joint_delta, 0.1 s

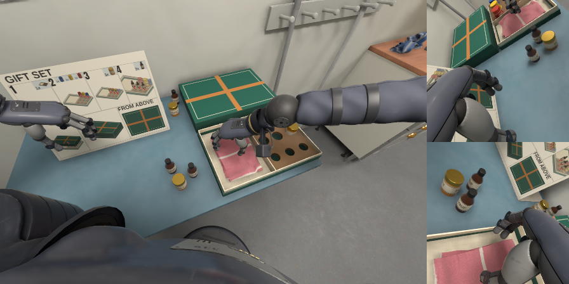R joints 106 26 -117 116 92 -29 4, 405 36 107, 1 0 -100, 11 99 0, 61, tips 15 8 124, 24 85 125, 7 85 126, -10 40 66, -21 39 59. L joints 93 124 -81 125 121 -74 -46, 268 439 205, 0 0 -100, -70 71 0, 65, tips 15 -7 125, 24 -87 126, 6 -87 125, -10 -40 66, -21 -39 59. Torso joints 729. Base. Head 14 55. Camera 120 18 550, 56 14 -82, 24 -97 0

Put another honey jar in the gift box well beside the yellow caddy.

R507428506511448514586499t500500500i500500500m500500500r500500500l500500500 L500500499500500500499501t500500500i500500500m500500500r500500500l500500500 B500500500
